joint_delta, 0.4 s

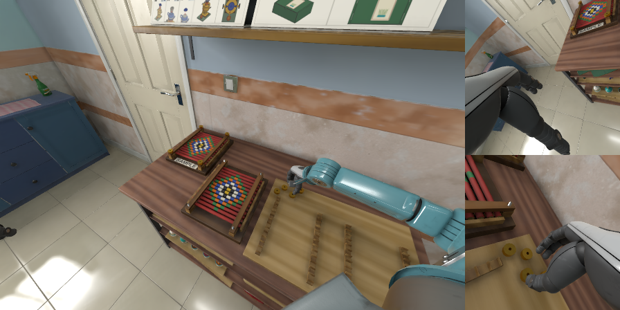R joints 2 62 -14 113 28 -63 57, 431 -426 887, 0 1 -100, 93 -37 0, 42, tips 15 19 124, 24 75 125, 6 75 125. L joints 119 94 -104 142 68 -73 52, 367 336 1105, 0 0 -100, -100 0 0, 96, tips 15 12 123, 21 -106 124, 4 -106 125. Torso joints 366. Base. Head -22 41. Camera 127 -31 1430, 70 -28 -65, -37 -93 0

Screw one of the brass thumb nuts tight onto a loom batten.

R488474494459462522514500t500500500i500499500m500500500 L500500500500500499500500 B500500500 E500500
